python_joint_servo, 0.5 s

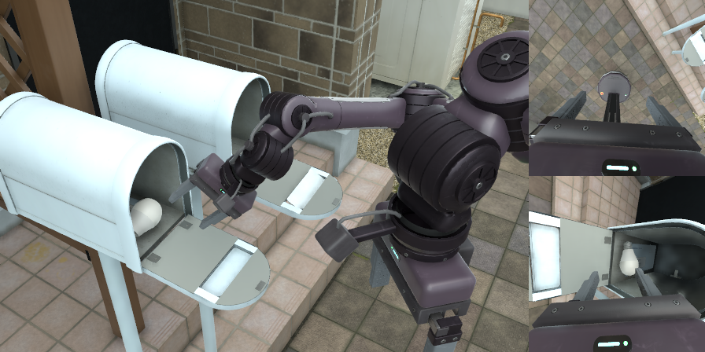R joints 40 62 -28 93 -63 -48 23, 628 -457 1159, 63 -31 -71, 64 -32 70, 66. L joints 147 5 -116 87 -77 57 165, 445 -3 1370, 0 0 -100, 0 -100 0, 110. Torso joints 892. Camera 656 298 1835, -17 -76 -63, -98 22 0
right.servo_j([0.702, 1.081, -0.483, 1.626, -1.104, -0.832, 0.398])
right.gripper.move(0.066)
left.servo_j([2.559, 0.090, -2.017, 1.510, -1.348, 0.995, 2.874])
left.gripper.move(0.110)
torso.move(0.892)

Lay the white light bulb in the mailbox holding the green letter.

right.servo_j([0.790, 0.979, -0.505, 1.443, -1.158, -0.882, 0.394])
left.servo_j([2.557, 0.087, -2.020, 1.505, -1.348, 0.997, 2.871])
